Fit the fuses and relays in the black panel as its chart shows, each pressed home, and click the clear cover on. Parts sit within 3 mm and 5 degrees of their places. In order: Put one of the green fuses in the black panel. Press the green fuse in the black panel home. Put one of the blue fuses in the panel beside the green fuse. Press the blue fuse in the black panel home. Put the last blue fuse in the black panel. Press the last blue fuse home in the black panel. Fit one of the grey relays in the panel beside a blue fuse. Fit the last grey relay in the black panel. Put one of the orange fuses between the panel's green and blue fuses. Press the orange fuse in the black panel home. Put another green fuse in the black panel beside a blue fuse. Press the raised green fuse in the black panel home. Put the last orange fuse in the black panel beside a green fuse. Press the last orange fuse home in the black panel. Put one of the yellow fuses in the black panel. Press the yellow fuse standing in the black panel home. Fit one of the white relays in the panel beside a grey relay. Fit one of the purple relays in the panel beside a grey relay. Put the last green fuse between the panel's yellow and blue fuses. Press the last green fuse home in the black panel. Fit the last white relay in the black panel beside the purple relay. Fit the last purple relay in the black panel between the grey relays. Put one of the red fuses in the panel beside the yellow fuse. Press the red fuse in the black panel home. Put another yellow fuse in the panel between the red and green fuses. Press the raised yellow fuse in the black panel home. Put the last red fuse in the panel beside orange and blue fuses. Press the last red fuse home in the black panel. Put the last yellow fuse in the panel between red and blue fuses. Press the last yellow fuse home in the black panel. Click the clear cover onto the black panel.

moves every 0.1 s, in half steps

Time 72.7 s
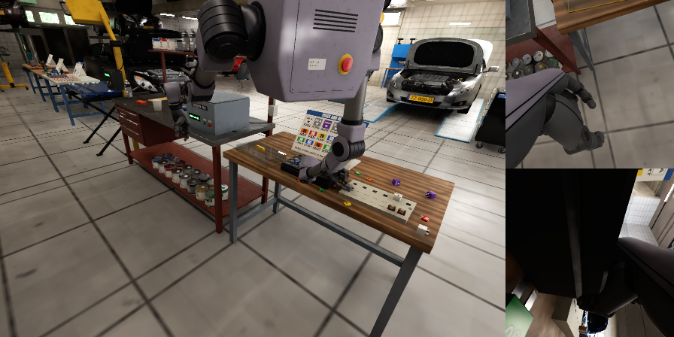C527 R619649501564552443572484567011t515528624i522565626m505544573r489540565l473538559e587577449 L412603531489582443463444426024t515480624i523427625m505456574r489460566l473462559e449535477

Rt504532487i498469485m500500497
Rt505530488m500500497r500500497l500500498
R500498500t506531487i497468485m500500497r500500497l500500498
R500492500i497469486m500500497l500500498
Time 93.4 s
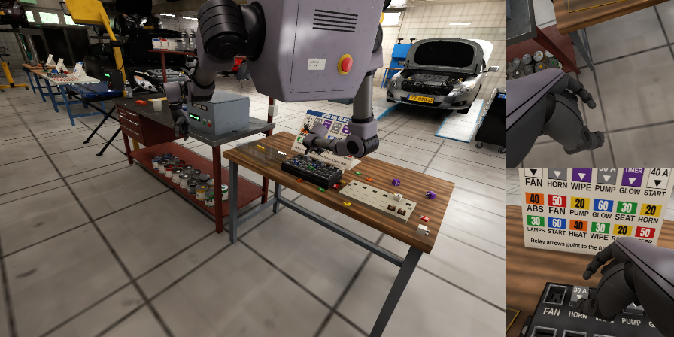C527 R587632565466587536582508557019t514522624i522568625m505544564r488542556l472540551e604574455 L411603531489582443463444426024t515480624i523427625m505456574r489460566l473462559e449535477

R610492459482508489500m500498507r500499505l500499505
R614500456481508487500m500500506r500499506l500499505
R613506454479508488500m500501504l500499504
R615508454479510488500m500501503r500499504l500499503
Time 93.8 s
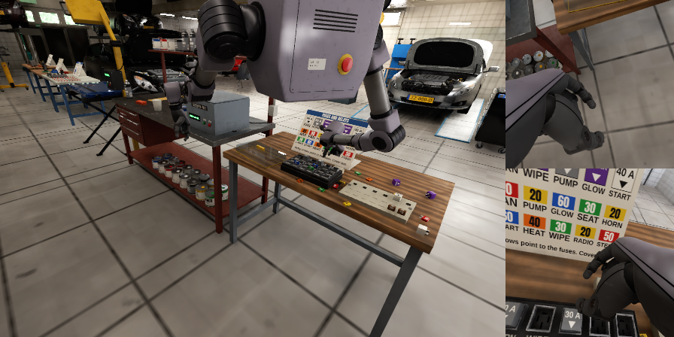C527 R612632554476594524586509550018t515523624i522569625m505543572r489540564l473538558e624565453 L411603531489582443463444426024t515480624i523427625m505456574r489460566l473462559e449535477

R618510455481510485500
R616512455483510485500m500500501
R615514454483510485500
R615516454483510485500
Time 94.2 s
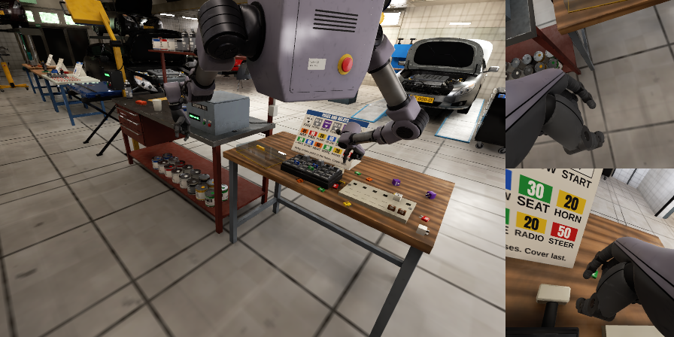C527 R639635544487598513590506543018t515523624i522569625m505543574r489540566l473538559e640553453 L412603531489582443463444426024t515480624i523427625m505456574r489460566l473462559e449535477

R614520456483510485500
R610522457485510485500
R589522465488508488500
R560522474492506491500
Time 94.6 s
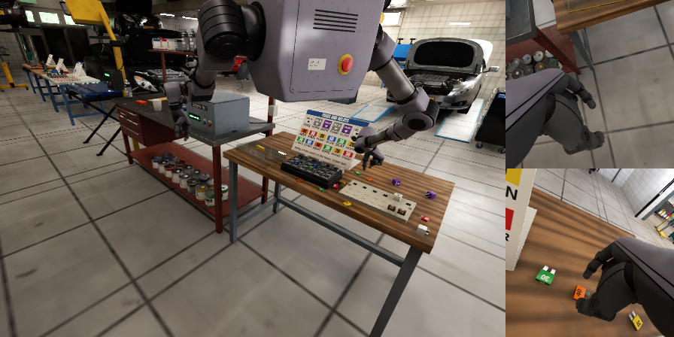C527 R662639534498600502593502536018t515523624i522569625m505543574r489540566l473538559e646547455 L412603531489582443463444426024t515480624i523427625m505456574r489460566l473462559e449535477

R528514488497504494500
R507504497
hold
hold
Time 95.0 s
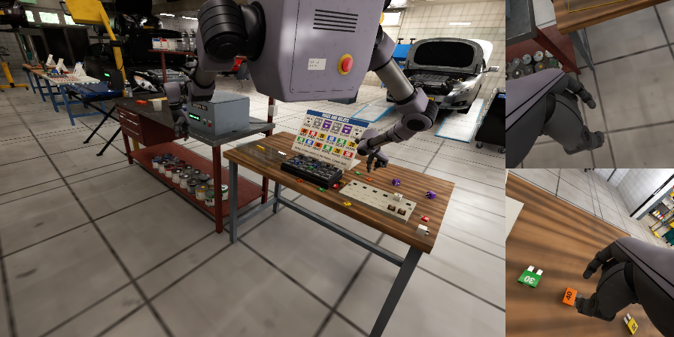C527 R666641533500600501594500534018t515523624i522569625m505543574r489540566l473538559e646547455 L412603531489582443463444426024t515480624i523427625m505456574r489460566l473462559e449535477

R500522500t500498500i500503500
R502544500498500498500t500497500i500504500
R500550500
R498542500
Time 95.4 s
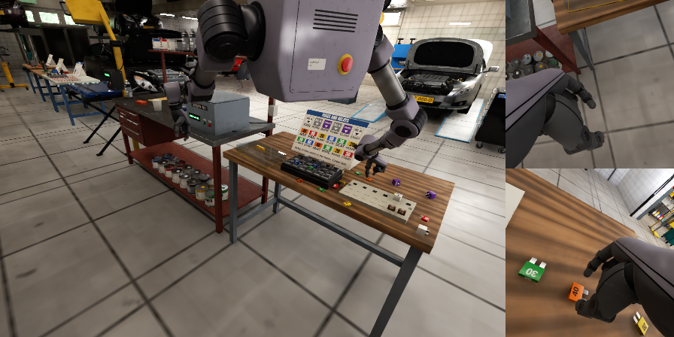C527 R666650533500600499594500534023t515520624i523573625m505543574r489540566l473538559e639554456 L411603531488582443463444426024t515480624i523427625m505456574r489460566l473462559e449535477

R500532500
R500524500
R500518500
R500514498
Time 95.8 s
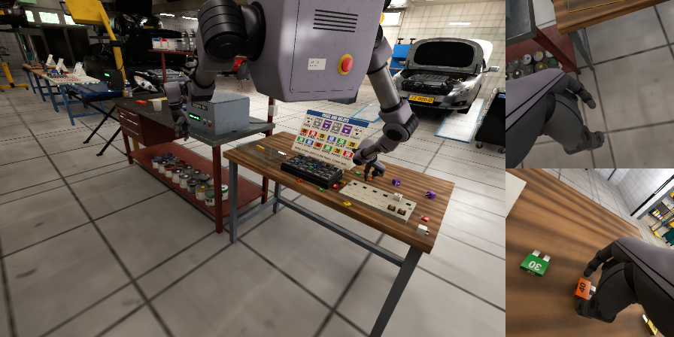C527 R666654533501600499594500534023t515520624i523573625m505543574r489540566l473538559e634559457 L412603531488582443463444426024t515480624i523427625m505456574r489460566l473462559e449535477

R500508500
hold
Ri500501501
Rt501501501
Rt501502501i500500501
Rt501505500i500497500
Rt501506500i500495500
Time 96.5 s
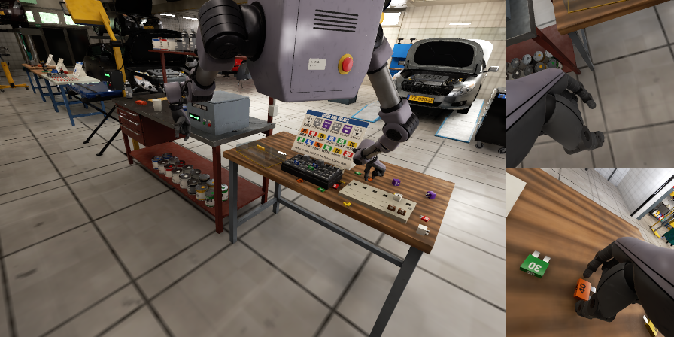C527 R666654533500600500594500534023t514519625i523571626m505543574r489540566l473538559e634559458 L412603531489582443463444426024t515480624i523427625m505456574r489460566l473462559e449535477

Ri500494500
Rt501506500
Rt501506500
Rt501505499i499494499
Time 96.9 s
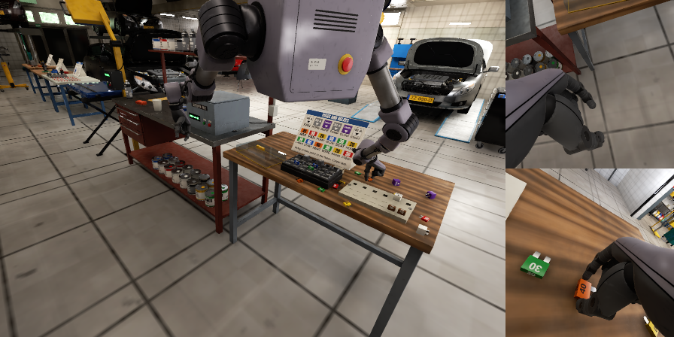C527 R666654533500600500594500534017t514523625i522567626m505543574r489540566l473538559e634559458 L412603531489582443463444426024t515480624i523427625m505456574r489460566l473462559e449535477

Rt502513497i499487496m500500498r500500498l500500499
Rt502520495i498481494m500500497r500500497l500500497
R499500496t502516496i499488496m500500497r500500497
R501492496t503517496i499488496m500500497r500500497l500500498
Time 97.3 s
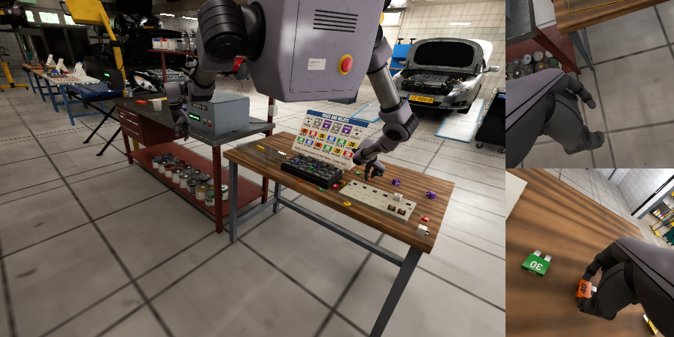C527 R666654532500600499594500534013t513525624i522563625m505544571r489540563l473538556e634559457 L412603531489582443463444426024t515480624i523427625m505456574r489460566l473462559e449535477

R502478498t503515497m500500497r500500497l500500498
R495468497500498500500t503513497i499489496m500500497r500500497l500500498
R470464473500484498500t503511498i499491497m500500497r500500497l500500498
R443464446498468498500t503509498i499492498m500500497r500501497l500501498
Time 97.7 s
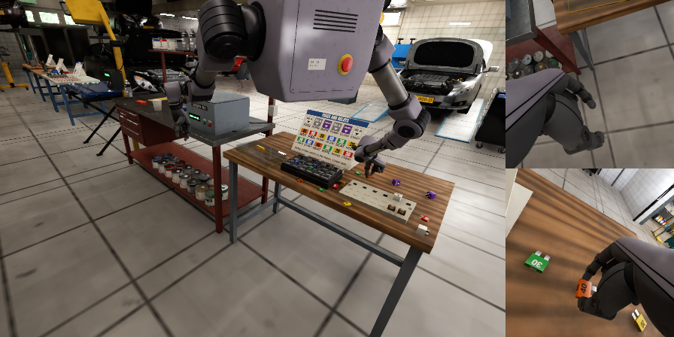C527 R662647529502600499591499542013t513525624i522563625m505544567r489540559l473538554e640554453 L412603531489582443463444426024t515480624i523427625m505456574r489460566l473462559e449535477

R422470423496460501500t503508498i499493498m500500497l500501498
R413478419498456502500i499493498m500500497r500501498l500501498
R411488417500456502500t502506499i500494498m500501498r500501499
R413494417500458502500r500502499l500501499
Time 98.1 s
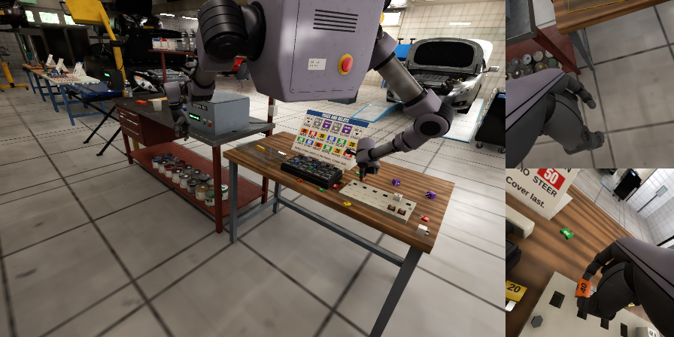C527 R643643511502600499573499568014t514525624i522564625m505544564r488542557l473539552e643546434 L412603531489582443463444426024t515480624i523427625m505456574r489460566l473462559e449535477

R425504429501466504500t501508499i499492498
R440514442501474504500t501510498i499490497
R465526468500484502500t501511498i499489497
R488532488500494502500t502510498i499491497
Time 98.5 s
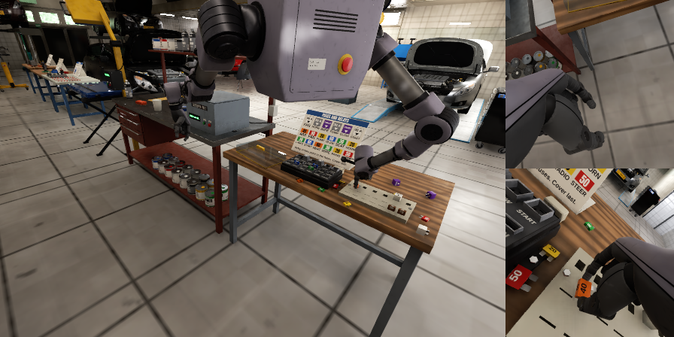C527 R633647501501600500561500579014t514525624i522564625m505545563r488543556l472540551e637546421 L411603531489582443463444426024t515480624i523427625m505456574r489460566l473462559e449535477

R498526500t502509498i499492497m500501499l500501499
R502518500t502508499i499493498
Rt502507499i499494499
R500502500t502509498i499492498
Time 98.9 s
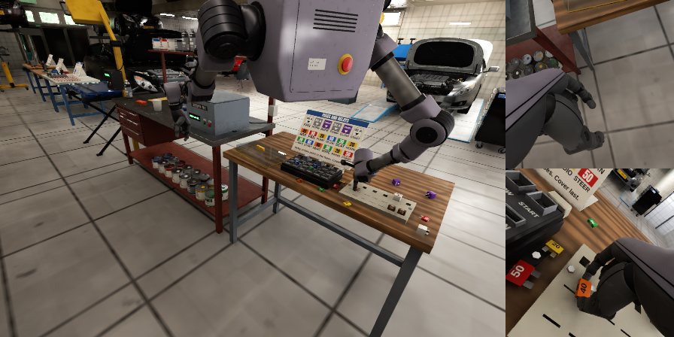C527 R633650501500600500561500579014t514525624i522564625m505545562r488543556l472541551e635549422 L412603531489582443463444426024t515480624i523427625m505456574r489460566l473462559e449535477

Rt502508499i499492498
Rt502506499i500494498m500499501l500499501
Rt502504499i500496499
R500502500t501501500i500499500m500500501l500500501
R500500500499500496500t500499500i500501500m500501499l500501499
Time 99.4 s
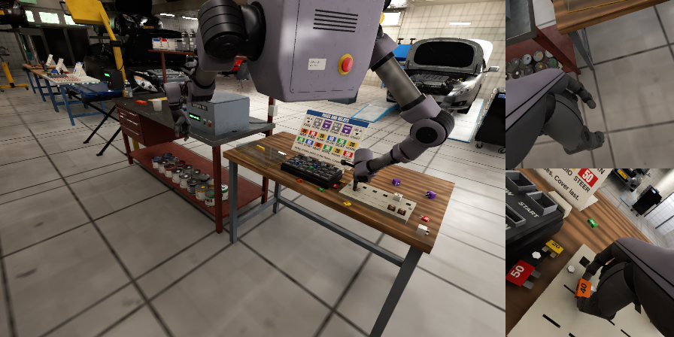C527 R633650501500600500561500579015t514524624i522564625m505545563r488543556l472540551e635549422 L412603531489582443463444426024t515480624i523427625m505456574r489460566l473462559e449535477

R496498503492500481500
R491498504483498463500i500501500
R483500505474498448500t500499500i500501500
R483502505468498437500t500497500i500503500
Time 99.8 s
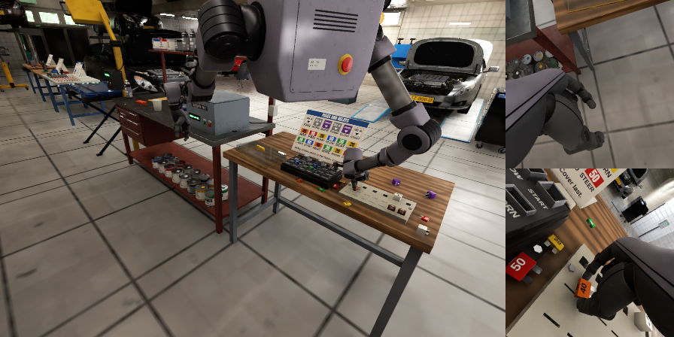C527 R632649501525596488559494580017t514523624i522566626m505546562r488543556l472541550e625558422 L412603531488582443463444426024t515480624i523427625m505456574r489460566l473462559e449535477

R485504507467496433500t501494500i501507500m500499503r500499503l500499503
R485506507467496435500t501493500i501507500m500499506r500499505l501497505
R487506505470498441500t501496500r500499505l501498506
R488506502476498452500t501498500m500500506r500499505l500499505
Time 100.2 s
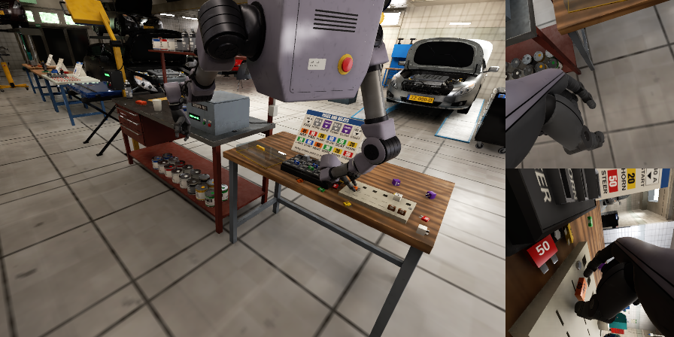C527 R631649502566569469553487584026t515517624i523573626m505545567r488542561l473538555e604571432 L412603531488582443463444426024t515480624i523427625m505456574r489460566l473462559e449535477

R494508501487498474500i500501500m500500505r500499504l500500504
R500510500t500501500m500499505r500499504
R502508500500500498500
Rt502502500r500499501
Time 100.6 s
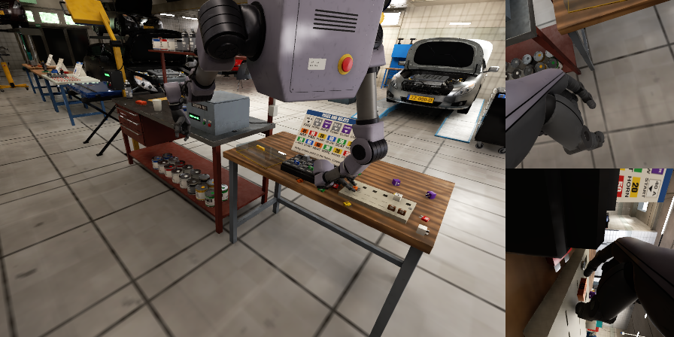C527 R630650502574558466550486585026t513517624i523574625m505544573r489541566l473538559e599573437 L412603531489582443463444426024t515480624i523427625m505456574r489460566l473462559e449535477

Rt503502500m500500501
hold
Rt503503500i500499500
Rt503506500i500495500
Rt502509500i499492500
R500506498t502511500i499489500
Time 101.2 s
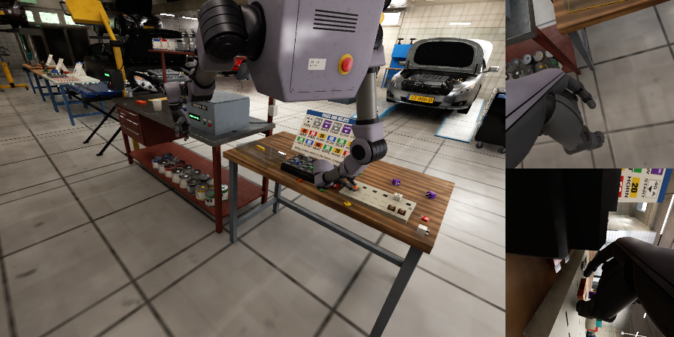C527 R630650502574558466550485585021t513522624i523572626m505544574r489540566l473538559e599574437 L412603531489582443463444426024t515480624i523427625m505456574r489460566l473462559e449535477

Rt502503500i500495499
Rt502509498i499487497m500500497r500501498l500500499
Rt502515496i499480494r500500497l500500497
Rt502516496i498480494m500500497r500500497
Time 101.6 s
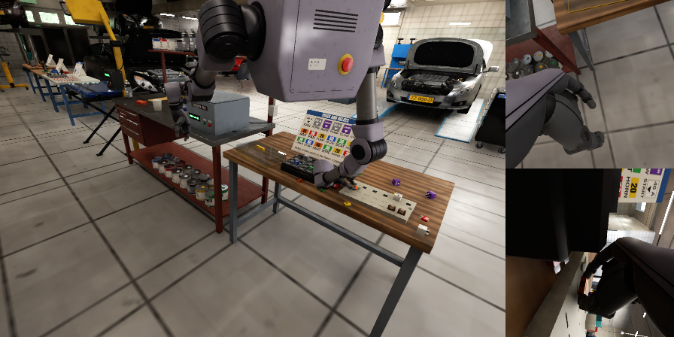C527 R630650503574558466550485585012t515529624i522568626m505544572r489540564l473538558e599574437 L412603531489582443463444426024t515480624i523427625m505456574r489460566l473462559e449535477

Rm500500497r500500497l500500498
Rm500500497r500500497l500500498
Rm500500497r500500497l500500498
R499500494m500500497r500501497l500500498
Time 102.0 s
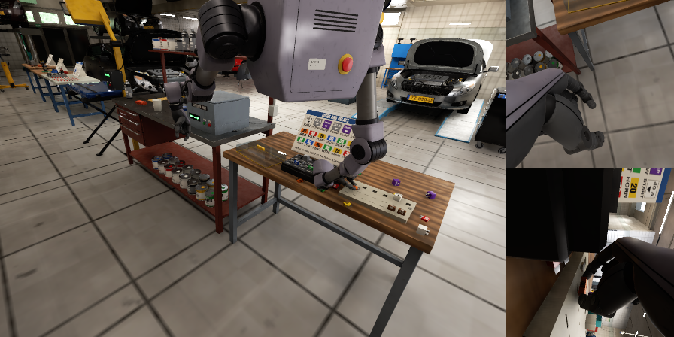C527 R630650503574558466550485585011t514529624i522567626m505544568r489540560l473538555e599574437 L412603531489582443463444426024t515480624i523427625m505456574r489460566l473462559e449535477

R499492494
R502478498t503512497i499486496m500500497r500501497l500501498
R499464506497502505500t503507498i499491498m500500497l500501498
R479446520485506517500t503506498i499493498r500501498
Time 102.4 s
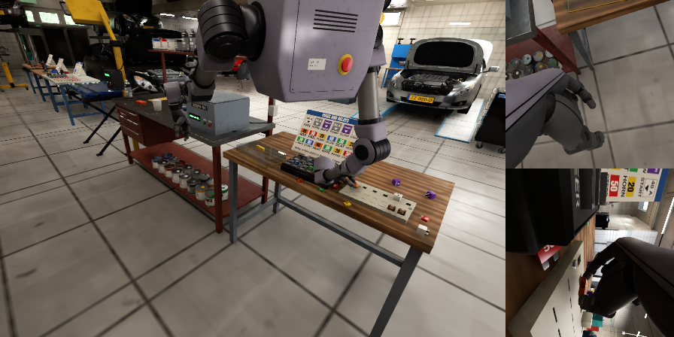C527 R630645502573559465551487585012t514528624i522566626m505544565r488541557l473539552e601572434 L412603531489582443463444426024t515480624i523427625m505456574r489460566l473462559e449535477

R458430538472508534500t503508498i499491498m500501498l500501499
R441434554465504551500t502511497i499489497r500501500l500501499
R432446560463498562500t502513497i499488497r500501500
R430456560466492568500t502514497i499486496
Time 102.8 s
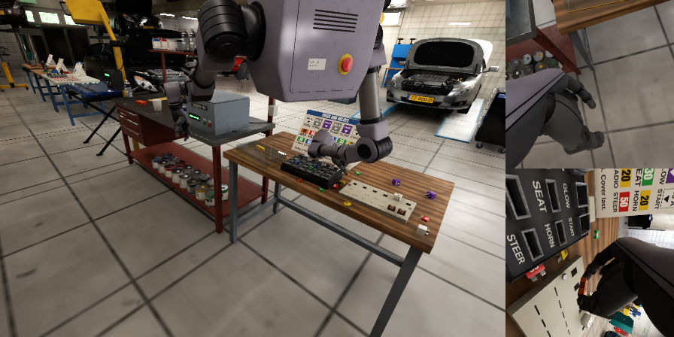C527 R618632511549570448551525582012t514528624i522566626m505545563r488543556l472540551e605573441 L412603531489582443463444426024t515480624i523427625m505456574r489460566l473462559e449535477

R430466560470486569500t503516496i499485495
R434474557479480569500t503516495i499484494
R435480553487478570500
R436484551493474571500i499484495
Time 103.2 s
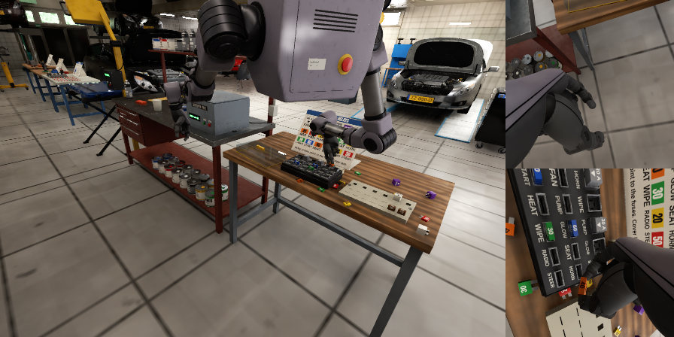C527 R602627523519578440516558580012t514528624i522566625m505545563r488543556l472540551e618569456 L412603531489582443463444426024t515480624i523427625m505456574r489460566l473462559e449535477

R435490553499472571500
R434496551506470572500
R436504551512470573500
R436514551518472572500
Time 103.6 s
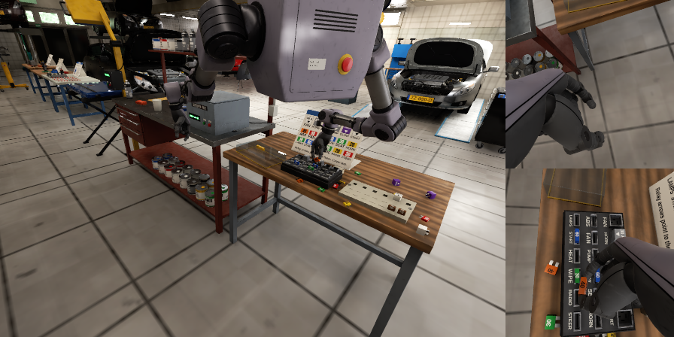C527 R586626534490582443466551579012t514528624i522566625m505545563r488543556l472540551e630561468 L412603531489582443463444426024t515480624i523427625m505456574r489460566l473462559e449535477

R442522550521476567500
R456532537520482551500
R472534526514490532500
R486524511507498515500
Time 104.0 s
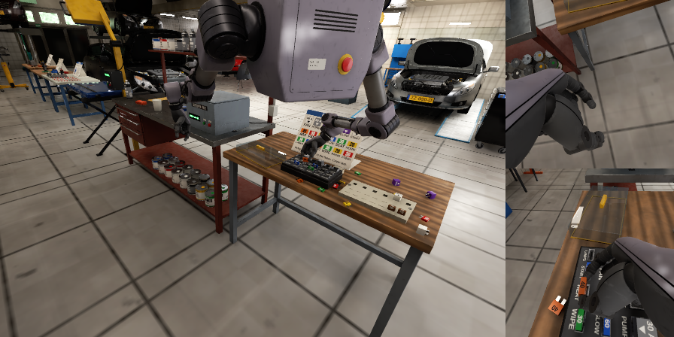C527 R575632543467581450440523576012t514528624i522566625m505545563r488543556l472540551e626562474 L412603531488582443463444426024t515480624i523427625m505456574r489460566l473462559e449535477

hold
Rt504513497i499486496
Rt503508499i499491498
R500504502
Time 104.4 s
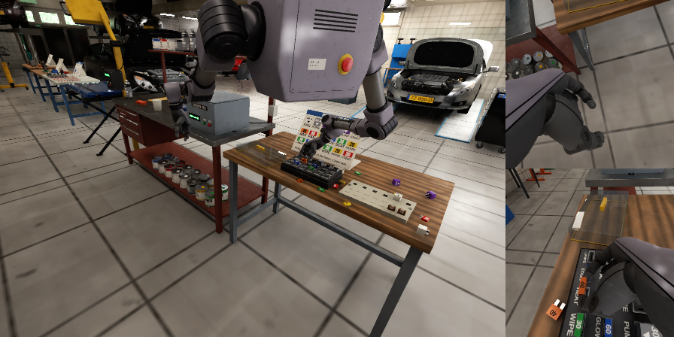C527 R575633543466580452440521577012t514528624i522566626m505545563r488543556l472540551e625563474 L412603531489582443463444426024t515480624i523427625m505456574r489460566l473462559e449535477

R502516500502504500500t503513496i499488496
R502526498504508499500
R499522496t503515496i499486496
R498510498
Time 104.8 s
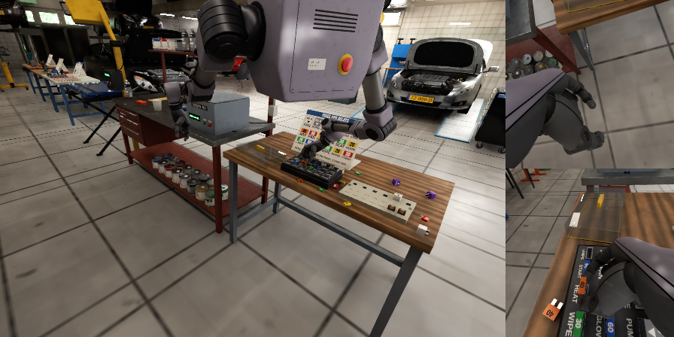C527 R575637543464581454443520579012t515528624i522566625m505545563r488543556l472540551e624564473 L412603531489582443463444426024t515480624i523427625m505456574r489460566l473462559e449535477

R500502502
R502502502
hold
R500502500
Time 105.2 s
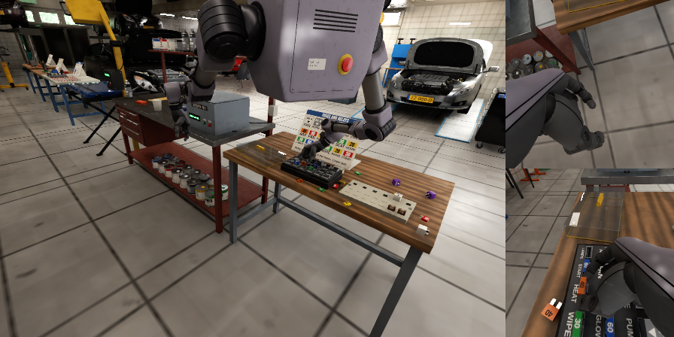C527 R575638543464581454443520579012t515528624i522566626m505545563r488543556l472540551e623564473 L412603531489582443463444426024t515480624i523427625m505456574r489460566l473462559e449535477

hold
hold
hold
R498500502
R499502504
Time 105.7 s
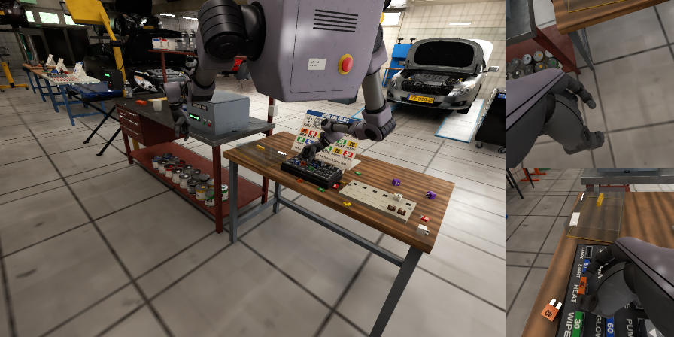C527 R575638543464581454443520579012t515528624i522566626m505545563r488543556l472540551e623564473 L412603531489582443463444426024t515480624i523427625m505456574r489460566l473462559e449535477

R498502500502502502500
R497502496505502505500
R501504496507500507500
R506504497508500509500
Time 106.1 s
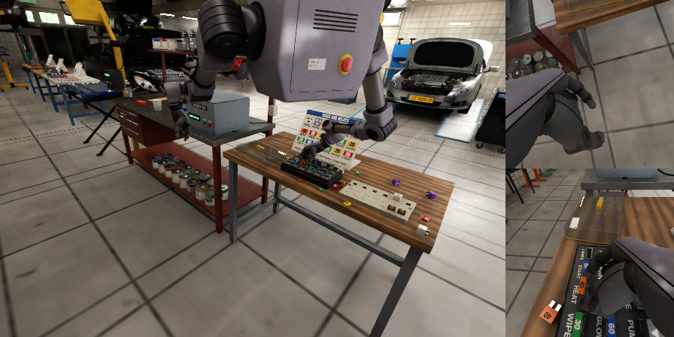C527 R575638543461582458442514580012t515528624i522566626m505545563r488543556l472540551e624564472 L412603531489582443463444426024t515480624i523427625m505456574r489460566l473462559e449535477

R506506497508500511500t502517495i499483494
R505506493510500510500t502520494i498480493
R503506493507500507500t503523493i498478492
Rt504526491i498475490
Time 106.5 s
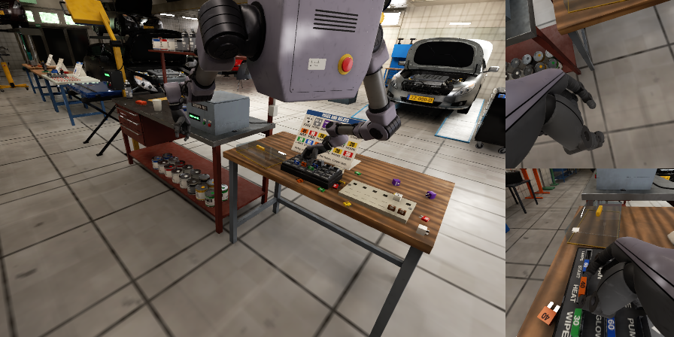C527 R576639543456582463442506581011t513529624i522566626m505545563r488543556l472540551e626562471 L412603531489582443463444426024t515480624i523427625m505456574r489460566l473462559e449535477

Rt505529489i498472488
Rt505530489i497471488
Rt506529489i498472488
R497506496t506528490
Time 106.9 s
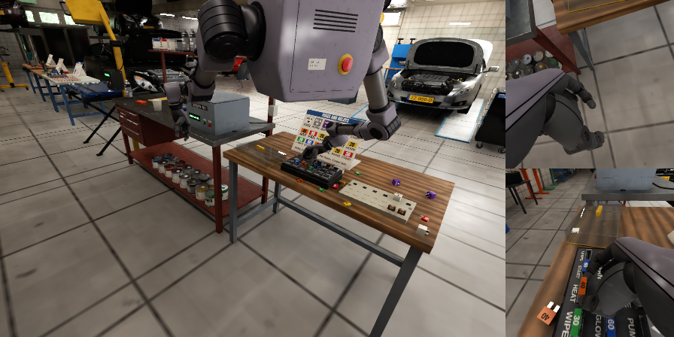C527 R576639543456582463442506581011t513529624i522565625m505545563r488543556l472540551e627562471 L412603531489582443463444426024t515480624i523427625m505456574r489460566l473462559e449535477

R497508494t506526491i498474490
R497510493t505525491i498476490
R499510494t505524492i498477491
Rt505523492
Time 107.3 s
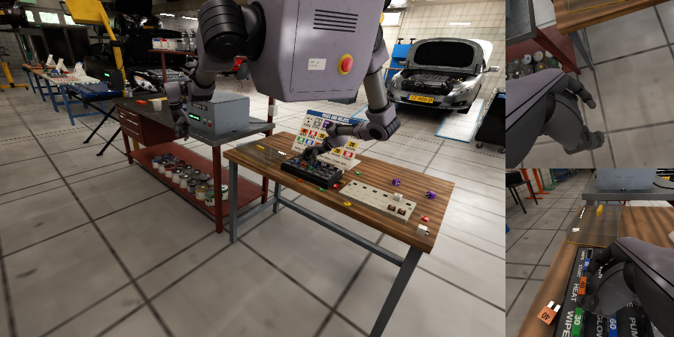C527 R575640543456582463442506581011t514529624i522565625m505545563r488543556l472540551e626563471 L412603531489582443463444426024t515480624i523427625m505456574r489460566l473462559e449535477

Ri498478492
Rt504522493
hold
Rt503517495i498483494
Rt501506499i499494499
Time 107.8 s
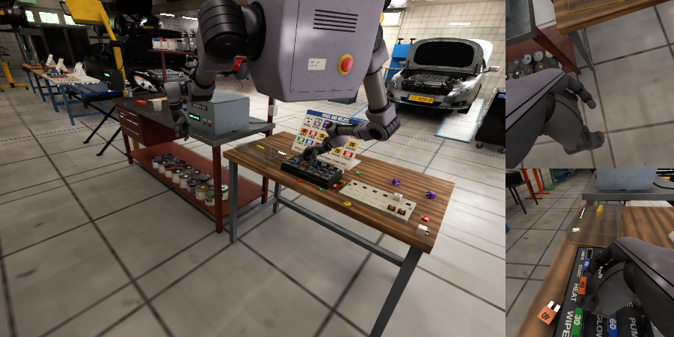C527 R575640543456582463442506581012t514528624i522566626m505545563r488543556l472540551e626563471 L412603531489582443463444426024t515480624i523427625m505456574r489460566l473462559e449535477

R499504496t500499500i500501500
R499502496
R499496496t500499500
R500482498i500500499
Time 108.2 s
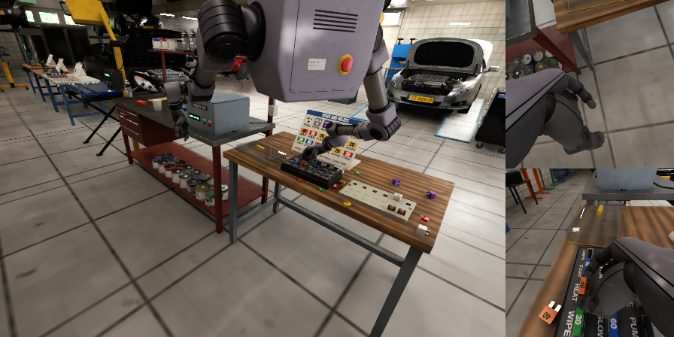C527 R575639542456582462442506581014t513527624i522568626m505545563r488543556l472540551e626563471 L412603531489582443463444426024t515480624i523427625m505456574r489460566l473462559e449535477

R500470498t500497500i500502500
R500476500t501494500i500504500m500499503r500499503l500499502
R500492500t501496500i500503500m500499507r500499505l500498505
Rt501498500i500501500m500498507r500499505l501498506
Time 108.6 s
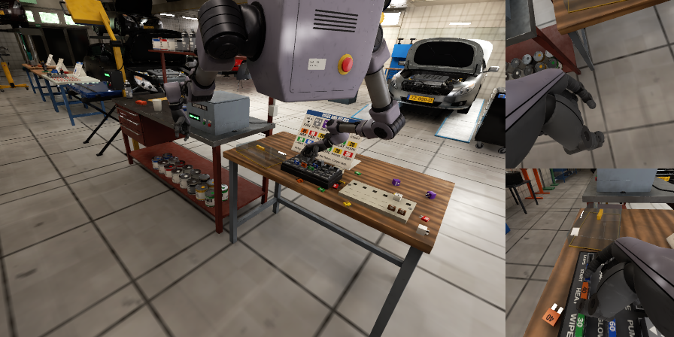C527 R575635542456582462442506581020t514522624i523571625m505544568r488542560l473538555e629561470 L412603531489582443463444426024t515480624i523427625m505456574r489460566l473462559e449535477

Rm500500506r500499505l500499505
Rt501502500i500499500m500500505r500498506l500500504
R500500500502502498500t501506500i500495500
R500498500505504493500t500509500i499492500l500500501
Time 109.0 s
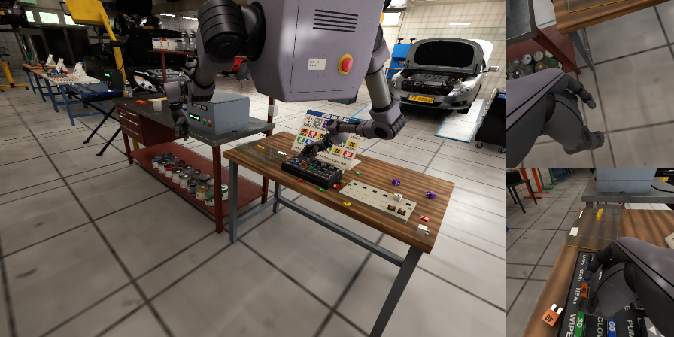C527 R575635542457583464443506582015t515526624i522568626m505543574r489540566l473538559e630561469 L412603531489582443463444426024t515480624i523427625m505456574r489460566l473462559e449535477

R498498498506504489500t500511500i499490500
R496498499508504488500t500507500i500494500
R496498499510506488500t501506499i500492498r500500499
R498498498510506486500t500499500i500498500r500500499
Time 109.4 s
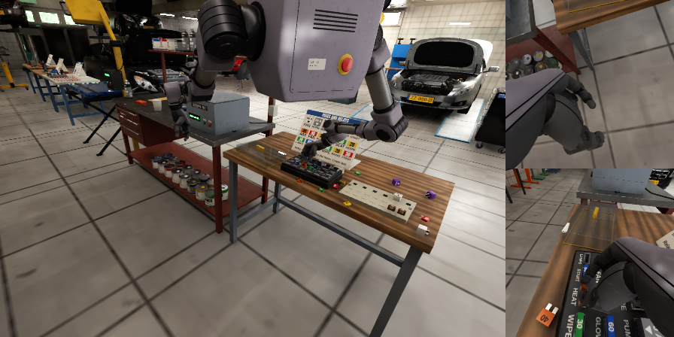C527 R575635542464588471446506584000t515535624i521558625m505543574r489540566l473538559e629562465 L412603531489582443463444426024t515480624i523427625m505456574r489460566l473462559e449535477

R497498496508506486500t500501500i500497500r500501500
R496498499508506488500t500505498i499495498r500500499
R498498498508504488500t502518494i499483493m500500497r500500497l500500497
R498500498506504491500t500500501i500501501m500500501r500500501l500499500
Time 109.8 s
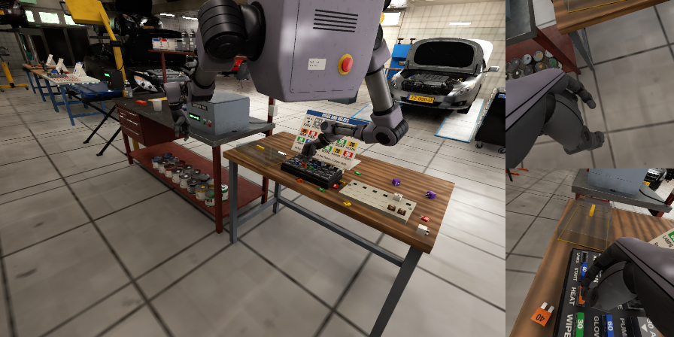C527 R575634542471593477450506586000t515541622i521551623m505543572r489540564l473538558e627563460 L412603531489582443463444426024t515480624i523427625m505456574r489460566l473462559e449535477

R498506500505502495500t500501500i500500501m500500501r500500501
R498512500t500498501i500502501m500500498r500500498l500501499
R500514500t500497501i500503501m500500501r500500501l500501501
R502516500m500500501l500500501
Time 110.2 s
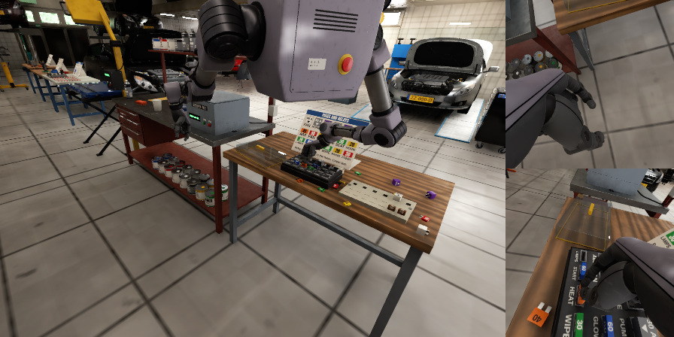C527 R575636543472594479451505587000t516539623i521553624m505543573r489540565l473538559e625565459 L412603531489582443463444426024t515480624i523427625m505456574r489460566l473462559e449535477

R499520496t499496502i500504502r500500502
R499520494t498496502i500505502
R499516494t498496502
Rt497495502i500504501
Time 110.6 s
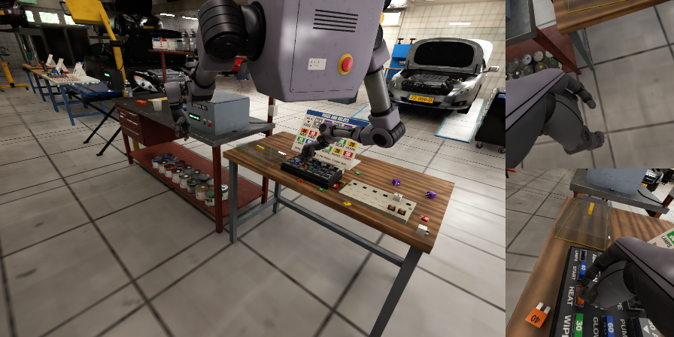C527 R575637543472594479451505587000t517539624i521556626m505543574r489540566l473537560e625565459 L412603531489582443463444426024t515480624i523427625m505456574r489460566l473462559e449535477

Rt496494501
Ri500503500
R500514492t496493501i500500499
R500506492t495489501i500502499
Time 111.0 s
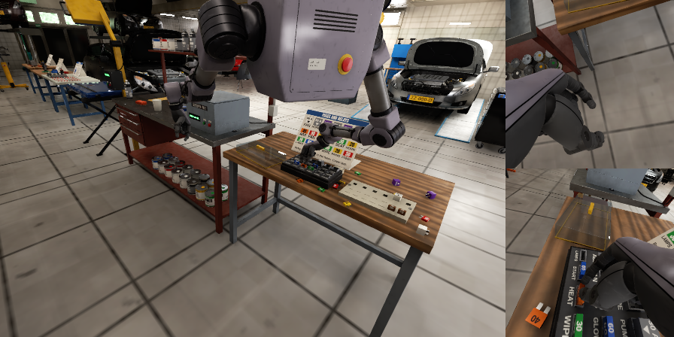C527 R574637543472594479451505587000t516538624i521558626m505543574r489540566l473537560e625565459 L412603531489582443463444426024t515480624i523427625m505456574r489460566l473462559e449535477

R502498491t495484501i500505500
R503482493t496480500i501509500
R501468496500502498500t499484499i501510500
R502472489501508485500t502494499i501510500
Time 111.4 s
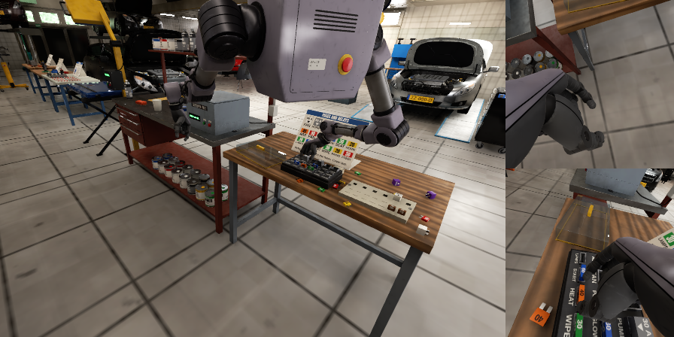C527 R575632542474594479452506587023t512518624i522569625m505543574r489540566l473537560e627564458 L412603531489582443463444426024t515480624i523427625m505456574r489460566l473462559e449535477

R503484475505516471500t503500500
R503494465507522462500i500503500
R505498462510524457500
R507500462514522455500
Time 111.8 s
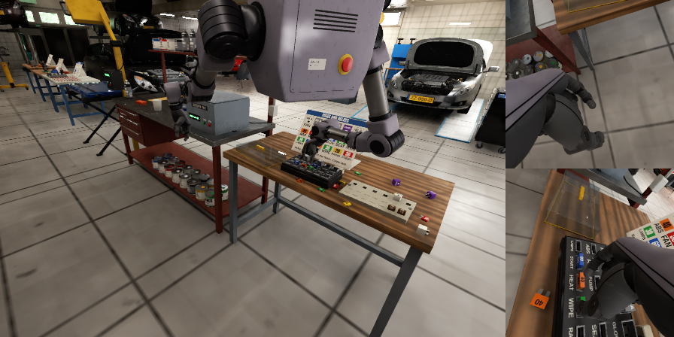C527 R577631535499599488470512595024t515519624i523573625m505543574r489540566l473537560e617569445 L412603531489582443463444426024t515480624i523427625m505456574r489460566l473462559e449535477

R508504458517520452500
R508506456519516452500
R507508454522512453500
R509512451524508455500
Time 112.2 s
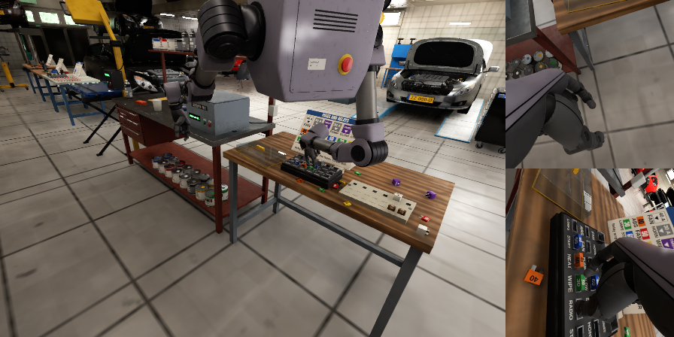C527 R581631526532595501484504599024t515519624i523573625m505543574r489540566l473537560e595572428 L412603531489582443463444426024t515480624i523427625m505456574r489460566l473462559e449535477

R509514451526502456500
R509514453525494461500
R511516451525488463500
R513518449526480466500
